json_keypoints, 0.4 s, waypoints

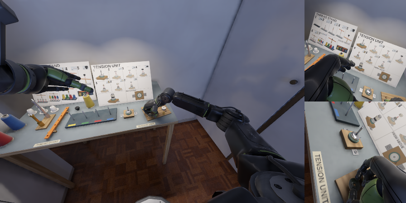R 556 -161 13, -1 0 -100, 77 64 -1, 12, tips 18 27 107, 18 64 108, 6 43 68, -10 40 60, -21 39 54. L 464 103 349, 35 -66 -66, -87 -50 4, 96, tips 15 12 123, 21 -106 124, 4 -106 125, -13 -107 122, -28 -104 102. Camera 103 -27 521, 74 -24 -63, -31 -95 0
{"right": {"points": [557.6, -161.0, 133.1, 544.1, -171.5, 13.3, 568.3, -151.2, 12.9], "thumb": [17.7, 27.2, 106.7], "index": [18.0, 64.3, 107.7], "middle": [6.4, 43.4, 68.4], "ring": [-9.8, 39.9, 60.4], "little": [-21.2, 39.1, 54.5]}, "left": {"points": [422.1, 182.3, 429.1, 413.4, 74.1, 351.9, 513.9, 131.7, 346.9], "thumb": [15.0, 12.0, 123.1], "index": [21.1, -105.6, 124.2], "middle": [4.0, -106.2, 125.3], "ring": [-12.6, -106.9, 121.5], "little": [-28.2, -104.4, 102.2]}}

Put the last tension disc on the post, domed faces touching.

{"right": {"points": [557.9, -160.6, 138.8, 548.7, -167.6, 19.0, 564.0, -154.7, 18.7], "thumb": [18.0, 29.8, 105.4], "index": [18.0, 61.0, 106.4], "middle": [6.4, 44.5, 64.5], "ring": [-9.8, 40.9, 58.0], "little": [-21.3, 41.2, 52.2]}, "left": {"points": [422.4, 182.3, 429.0, 413.8, 74.0, 351.7, 514.3, 131.7, 346.8]}}
